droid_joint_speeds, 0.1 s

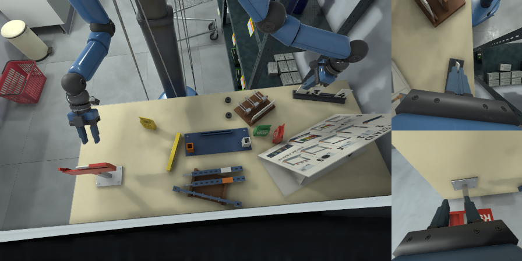R joints 8 -16 119 3 -61 -10, 482 -260 136, 67 -4 -74, -1 100 -7, 36. L joints 69 38 46 3 -101 9, 272 674 76, -6 -29 -95, -98 22 -1, 3. Torso joints 832. Base. Camera 774 187 848, -39 -3 -92, 6 100 -6

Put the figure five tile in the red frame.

[0.00, 0.00, 0.00, 0.00, 0.00, 0.00, 0.61, 0.00, -0.04, 0.22, 0.00, -0.17, 0.01, 1.00, 0.000, 0.000, 0.000, 0.00]
